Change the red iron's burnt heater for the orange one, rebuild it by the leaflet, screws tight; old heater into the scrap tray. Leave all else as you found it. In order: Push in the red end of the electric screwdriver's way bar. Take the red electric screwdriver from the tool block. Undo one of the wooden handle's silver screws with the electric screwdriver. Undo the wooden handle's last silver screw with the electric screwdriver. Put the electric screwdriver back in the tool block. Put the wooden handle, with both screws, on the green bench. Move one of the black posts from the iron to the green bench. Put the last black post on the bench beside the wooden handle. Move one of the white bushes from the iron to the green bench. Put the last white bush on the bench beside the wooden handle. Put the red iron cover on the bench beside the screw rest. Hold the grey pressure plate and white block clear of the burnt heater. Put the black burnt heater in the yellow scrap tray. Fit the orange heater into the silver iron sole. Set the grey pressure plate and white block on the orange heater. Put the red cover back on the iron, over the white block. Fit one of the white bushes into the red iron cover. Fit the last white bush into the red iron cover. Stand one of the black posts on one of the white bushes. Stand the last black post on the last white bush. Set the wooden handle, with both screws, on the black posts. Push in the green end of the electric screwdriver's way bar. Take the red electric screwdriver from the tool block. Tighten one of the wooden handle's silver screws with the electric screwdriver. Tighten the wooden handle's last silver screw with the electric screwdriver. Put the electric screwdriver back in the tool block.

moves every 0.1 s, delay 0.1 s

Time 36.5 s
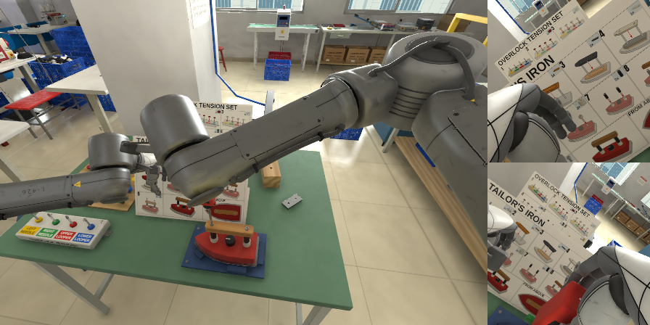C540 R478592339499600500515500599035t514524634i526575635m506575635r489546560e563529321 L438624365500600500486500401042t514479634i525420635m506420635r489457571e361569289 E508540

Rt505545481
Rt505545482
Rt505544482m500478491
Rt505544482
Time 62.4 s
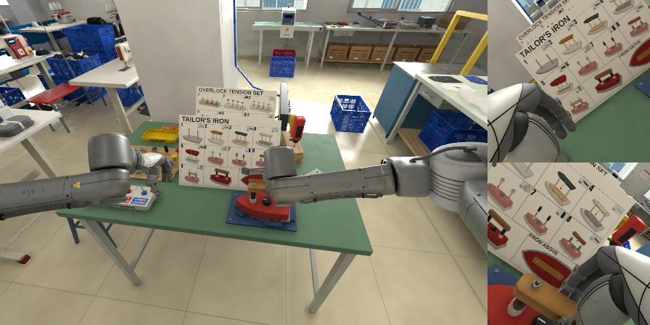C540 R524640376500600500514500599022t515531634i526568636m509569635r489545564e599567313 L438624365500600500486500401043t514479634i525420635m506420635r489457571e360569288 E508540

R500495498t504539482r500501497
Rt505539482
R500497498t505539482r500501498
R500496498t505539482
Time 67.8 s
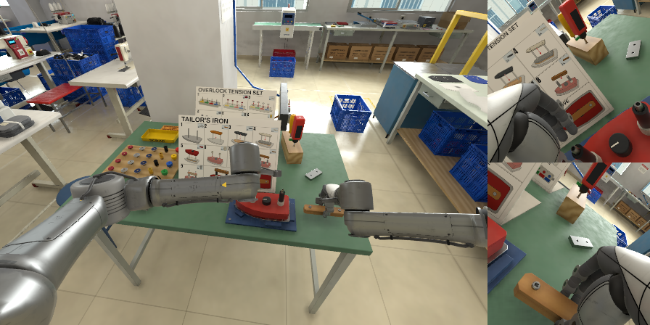C540 R575663369500600500514500599022t515529634i525568636m506568635r489546560e631576287 L510641378500600500486500401033t515474634i525425636m507425635r489457571e421597326 E508540

R499512498t499516496i499491498m500493498e495508502 L498512499m500504500
R499505498t500503500i500499500m500499500 Lt501496500i500506500m500504500
Rt500499500i500501500m500501500 Lt501496500i500506500m500504500
Lt501496500i500506500m500504500
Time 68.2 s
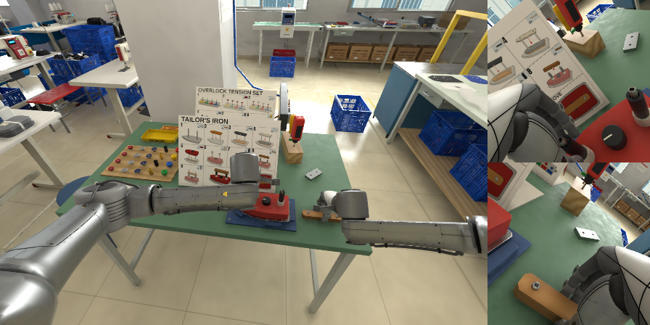C540 R575670369499600501515499599024t515528634i526568636m506568636r489546560e629581287 L509647378500600500486500401022t515468634i525431636m507429635r489457571e421601324 E508540

Rt500500499i500501499m500501499 Lt501496500i500506500m500504500
Lt500501500m500504500
Rt500497500i500504500m500504500 Li500501499m500505500
Rt499493500i500509500m500508500r500498504 Lm500505500
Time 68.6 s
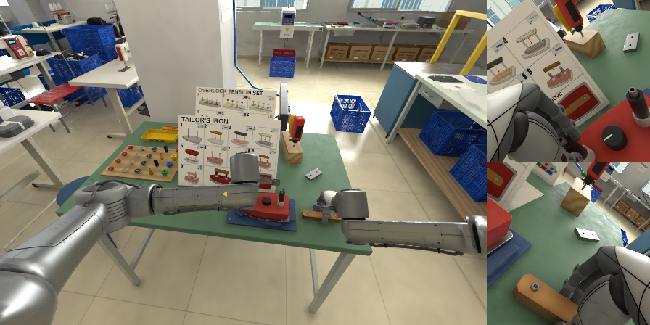C540 R575670369499600501515499599028t515527634i526570635m506570635r489546560e629581287 L509647378500600500486500401014t516467635i526437636m507435635r489457571e421601324 E508540

Rt499493500i500510500m500509500r500499506 Lm500505500
Rt499497500r500499507 Lt501491498i499506499m500502499
Rr500499506 Lt502483495i498509497m500505496r500500497
Rt500501500r500499505 Lt502476492i498512496m499509495
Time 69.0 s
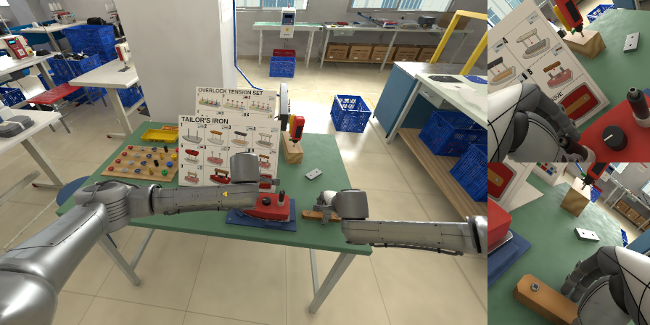C540 R575670369499600501515499599044t514520634i526580635m506580635r489545567e629581287 L509647378500600500486500401012t516466634i526438636m507438635r489457571e421601324 E508540

Rm501500500 Lt501482494i498509496m499507496r500500497
Lt501483495i498509497r500500497
Lt501484495i498510497m500507497r500500497
Lt501484495r500500497
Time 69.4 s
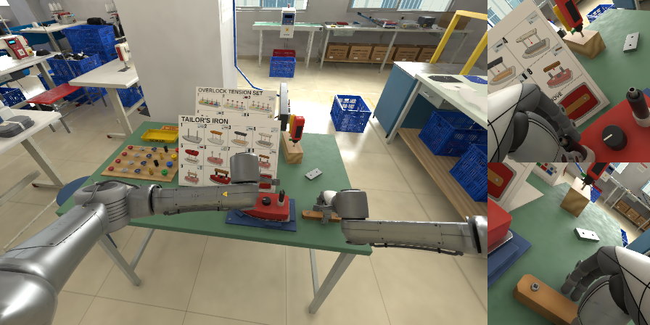C540 R575670369499600501515499599043t514521634i526581635m507580635r489544571e629581287 L509647378500600500486500401010t516464634i525438635m506438634r489456566e421601324 E508540

R500496499 Lt501484494r500499497
R500490499 Lt501483494r500499497
R499482499 L500496499t501484495r500499497
R498475499 L500485499t501484495i498510496r500499498
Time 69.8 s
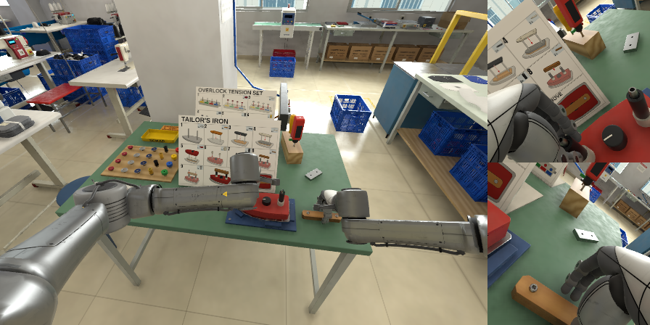C540 R575667369499600501515499599043t514521634i526581635m507580635r489544571e630578286 L509647378500600500486500401010t516464634i526438636m506438635r489456562e421600324 E508540

R494471500t500502500i500497500m500498500 L499474499t501484495
R485469501t501504500i500495500m500495500 L499467499t501483495r500498499e500483509
R476468502499500499500t501504500i500495500e491481516 L498467499t501483495e500481509
R468465503t500501500i500499500m499500500e486480520 L496470498t501484494m500506497e498484507
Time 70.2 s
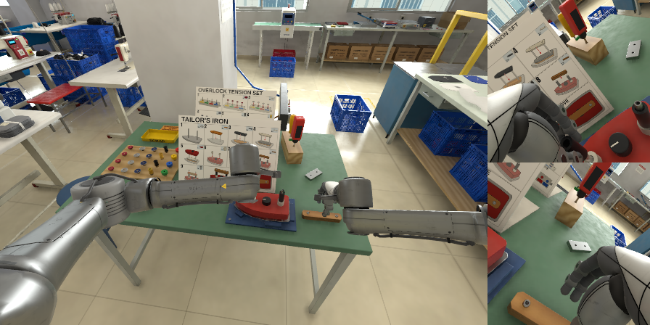C540 R572657370499600501515499599039t514523634i526578635m507578635r489544571e631573288 L509638378500600500486500401010t516464634i526439635m506438635r489454561e420596326 E508540

R465464504t500508499i499496499m499497499r500500499e483483521 L491481497t500484494
R463464504t500501500i500499500m500499500r500500501e482482521 L484495496t500484494
R463465503t500503500i500498500m500498500r500499500 L476509494t500484495
R462469503t500498501i500501501m500501501r500500501 L467519492t500484495
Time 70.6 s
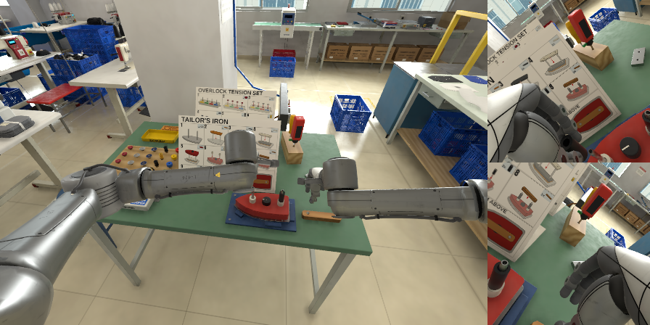C540 R556640372499600501515499599030t515528634i525574635m507574635r489544571e623563298 L505630377500600500486500401009t516464633i526439635m506438634r489453560e414593326 E508540

R463475504499499500500i500501500 L460525490t500484495
R465486503 L457528489t500484495
R469494503e475499517 L457528489t500484495e463507476
R477500502 L461526490t500484495e467504477
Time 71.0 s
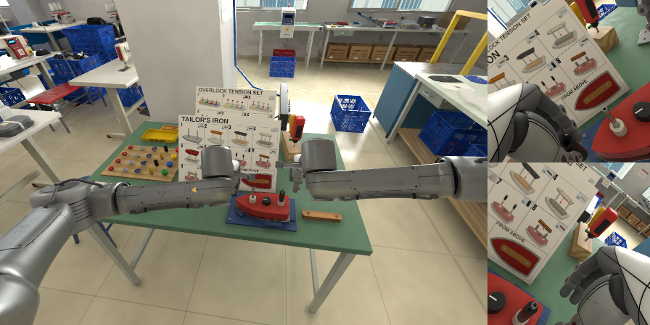C540 R541632374499600500514500599032t515526634i525575635m506575635r489544572e613561306 L488642373500600500486500401009t516464634i526439635m506438634r489453560e398597316 E508540

R485501501 L467522492t500484495e473502480
L476516493t500484495
R500500499 L485510495t500484495
L494504497t500484495i497510496
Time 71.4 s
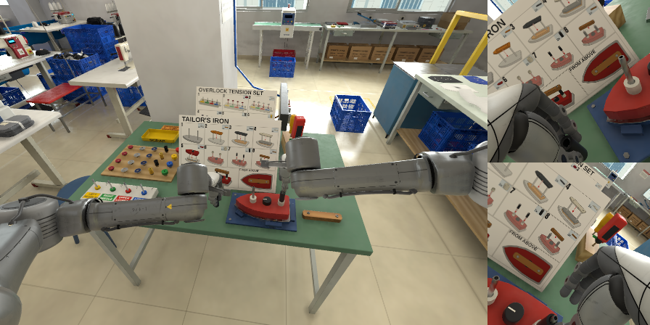C540 R536632375500600500514500599033t515526634i525575635m506575635r489544572e610561308 L475651370500600500486500401009t516464634i526439635m506438634r489453560e389598309 E508540

Lt500484495
Lt500484495
Lt500484495m500505498
Lt500484495
Lt500484495
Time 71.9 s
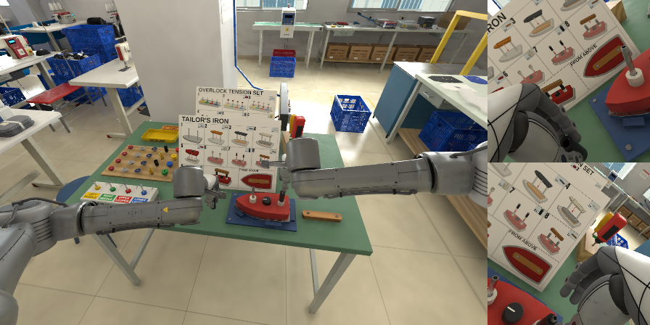C540 R536632375500600500514500599033t515526634i525575635m506575635r489544572e610562308 L474651370500600500486500401010t516464634i526439635m507438635r489453560e388598309 E508540

R502499498 L501499499t500484495
L502499499t500484495
Lt500484495
Lt500484495
Lt500484495
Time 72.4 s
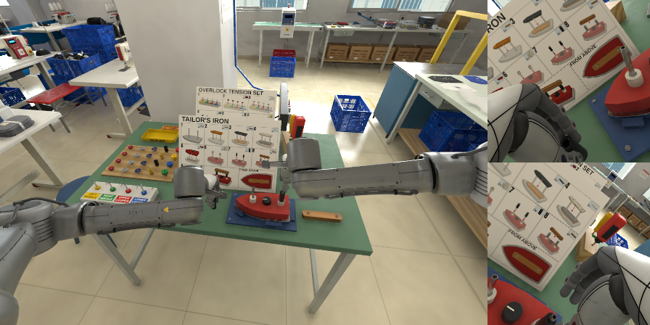C540 R536632374499600500514500599033t515526634i525575635m506575635r489544572e610562308 L474651370500600500486500401010t516464634i526439635m507438635r489453560e389598309 E508540

R500500499 Lt499484495
R500508499 Lt499484495
R500518498 Lt499485495
R500524498 L500507499t499485495
R500526499t500502500m500499500 L501517499t499485495
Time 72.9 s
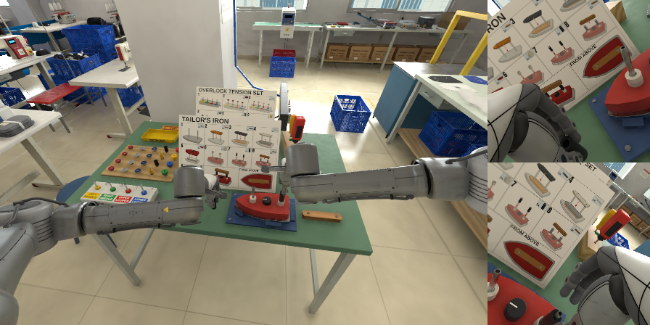C540 R536638374500600500514500599033t515526634i525575635m506575635r489544572e610564308 L474651370500600500486500401010t516464634i526439635m507438635r489453560e389598309 E508540

R500523499t501505500i500496500m500495500 L501525499t499485495
R500517498501500499500t501506500e495510501 L501527500t499485495
R501508498t501505500i500496500m500495500 L500523499t499484495
R500502499t501504500i500496500m500495500 L500517498t499487496i498508497m500504498
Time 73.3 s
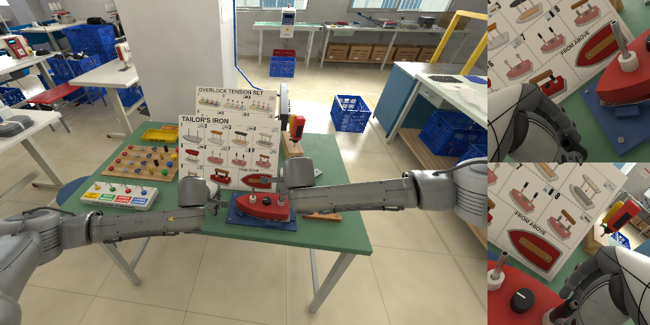C540 R536647374500600500514500599023t515532634i525571635m506570636r489544572e608571307 L474662371500600500486500401010t516464634i526439635m507438635r489453560e390604306 E508540

Rt501504500i500496500m500495500 L500508498t500495499i499504499m500502500
Rt501504500i500495500m500495500 Lt500501500i500499500m500499500
Rt500500499i500495500m500495500
Rt500499500i500495500m500497500
